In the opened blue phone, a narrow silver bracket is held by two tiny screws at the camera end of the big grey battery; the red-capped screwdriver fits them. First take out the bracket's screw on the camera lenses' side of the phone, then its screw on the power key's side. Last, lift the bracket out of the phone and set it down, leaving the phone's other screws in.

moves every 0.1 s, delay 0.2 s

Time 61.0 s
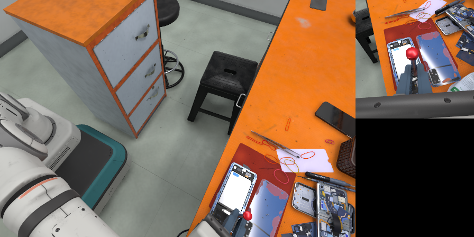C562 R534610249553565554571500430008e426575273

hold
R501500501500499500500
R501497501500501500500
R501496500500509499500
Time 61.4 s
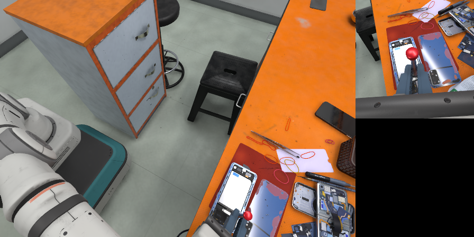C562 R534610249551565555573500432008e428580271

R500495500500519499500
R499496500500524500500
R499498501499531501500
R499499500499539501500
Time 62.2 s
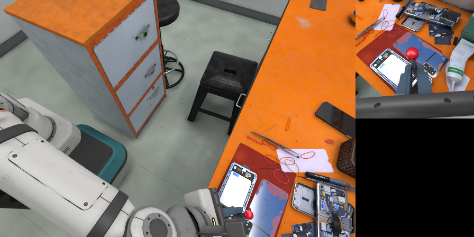C562 R534608249576565505506501400008e411548292

R500499500499526500500
R501499501500522499500
R501499500500520499500
R500500500500520500500
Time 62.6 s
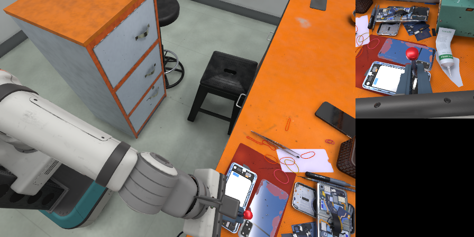C562 R534608249572565478472500404008e409544299

R500500500500520500500
R500500499500523500500
R500501499500527500500
R500501499500530500500
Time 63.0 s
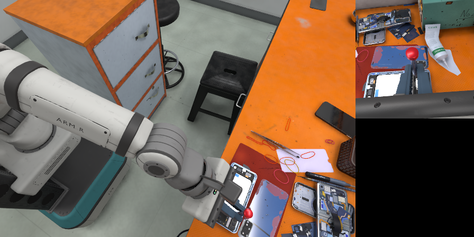C562 R534608249564565459446500416008e411544304

R499499499500533499500
R500500499500539499500
R501502500499543500500
R501504500499538500500
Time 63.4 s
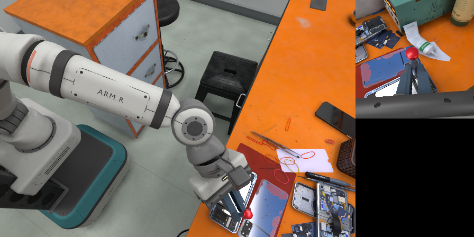C562 R533608249540566436415500447008e419549308

R500503500499531500500
R499502500500525500500
R499503501500516500500
hold
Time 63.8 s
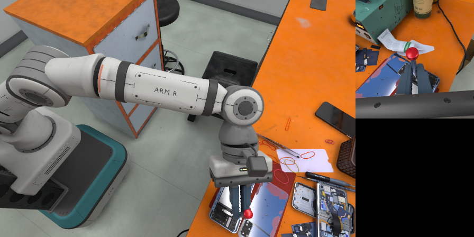C562 R533609249503565424400500496008e438568310

hold
hold
hold
hold
hold
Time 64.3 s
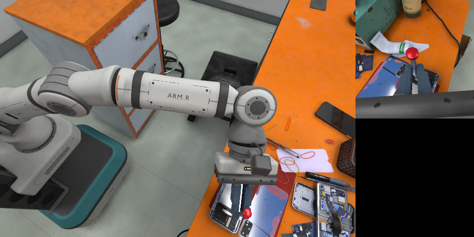C562 R533610250496565424400500505008e444578309

R500502500
R500505500500499500500
R500504500500496500500
R500503500501492500500
R499503500501490500500
R499503500501489500500
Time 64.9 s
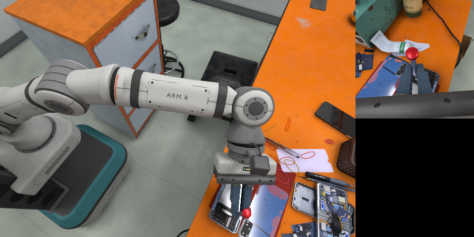C562 R533610250499565424400500501008e441573310

R499503500501488501500
R500503500501487501500
R500503500501487501500
R500503500501486501500
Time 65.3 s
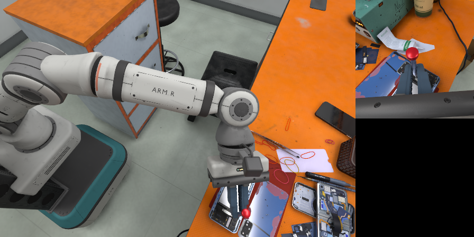C562 R533610250510565424401501487008e435565310

R500503499501485501500
R500502499501484501500
R500502499501483501500
R500502499500481500500
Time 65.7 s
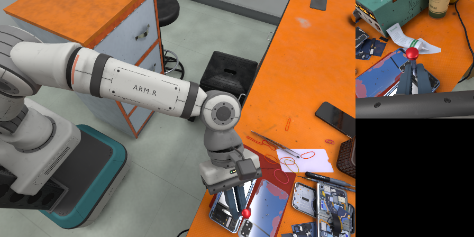C562 R533610249527565429406501465008e426555309

R500502499500480500500
R500502499500480501500
R500502499500481501500
R500502500500482501500
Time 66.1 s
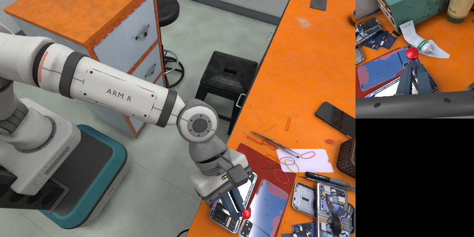C562 R533610249543565437417501444008e420550308

R500502500501483501500
R500502500501485501500
R500502499500486501500
R500502500500488501500
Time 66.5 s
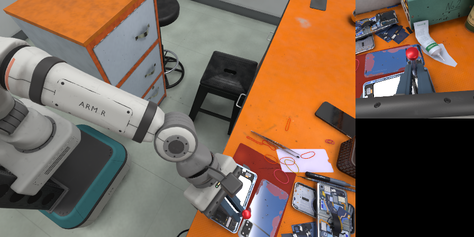C562 R534610249559565452436501423008e413545305

R500502499500489501500
R500502499500489501500
R500502499500489500500
R500502500500489500500
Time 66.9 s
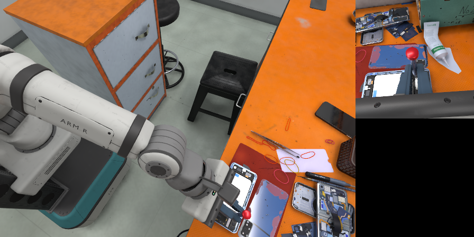C562 R534610249566565462449500414008e411545303

R501502500500489501500
R501502500500489501500
R500502500500490501500
R500502500500489501500
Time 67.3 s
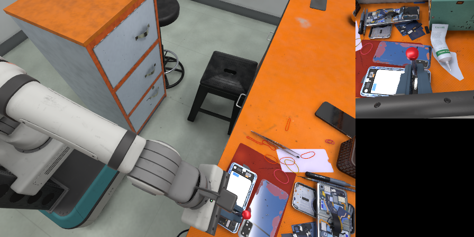C562 R534610249571565472463500407008e410544301

R500503500500489501500
R500503499500488501500
R500503500500487501500
R501503499500485501500
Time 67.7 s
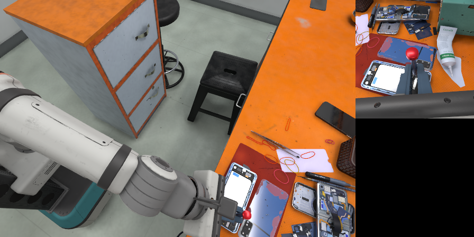C562 R534610249574565484478500402008e410545298

R501503500500483501500
R501503500500482501500
R500502500500481500500
R500503500500480500500
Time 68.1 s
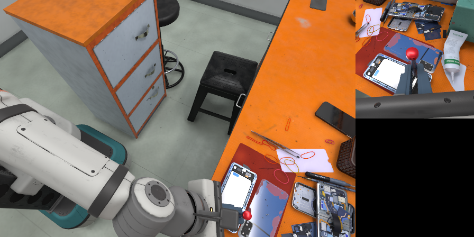C562 R534610249576565499499500400008e411547294

R501503500500480500500
R501503500500481501500
R501503500500482501500
R501503500500483500500
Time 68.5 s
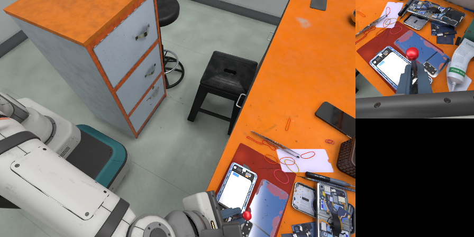C562 R534610249573565522529500404008e415554285

R500503500500484500500
R500503501499485501500
R501503501499486501500
R501503500500487501500
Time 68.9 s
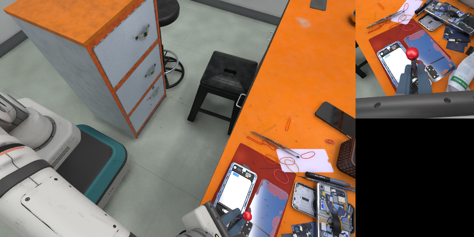C562 R534610249566564539551500414008e420562279

R501503500500488500500
R500503500500489500500
R500503501500490500500
R501502501500490500500
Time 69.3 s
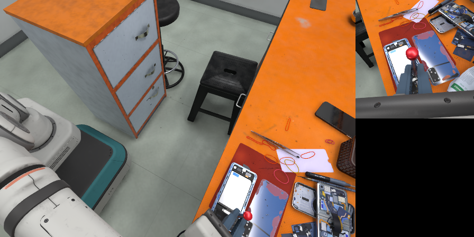C562 R534610249558565549564500423008e424570275

hold
hold
hold
R500500500
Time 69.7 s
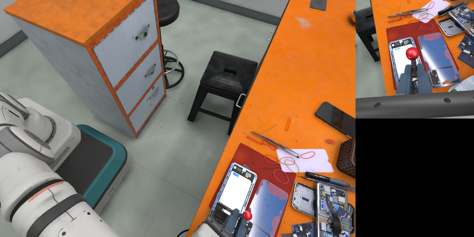C562 R534610249552565556573500432008e428579272

R501497500500501501500
R501496500500509500500
R501496501500518500500
R498495501500524500500
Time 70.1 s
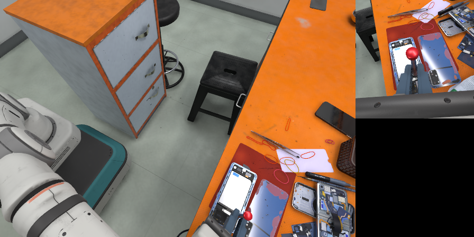C562 R534609249552565555573500431008e428579271

R499498500499531500500
R499498500499539500500
R499497501499541500500
R499499500500537501500
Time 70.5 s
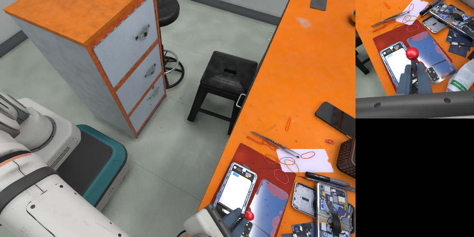C562 R534608249567565536546500411008e418559281

R499500499500533501500
R499499499499530500500
R500498500499526499500
R501499501500522499500
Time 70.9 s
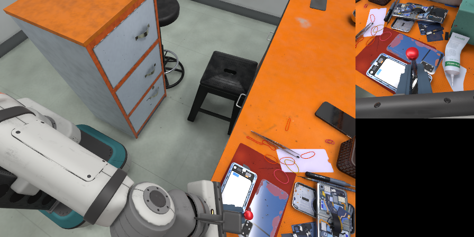C562 R534608249575566496494501400008e410546295

R501500500501520500500
R500500500500519500500
R500500500500519500500
R500500500500522500500
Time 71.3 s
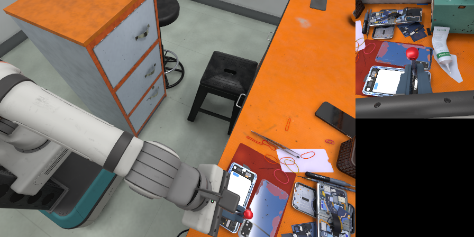C562 R534608249569565469459500409008e410544302

R500501499500526500500
R500500499500529500500
R499499499499531499500
R500501499499538499500
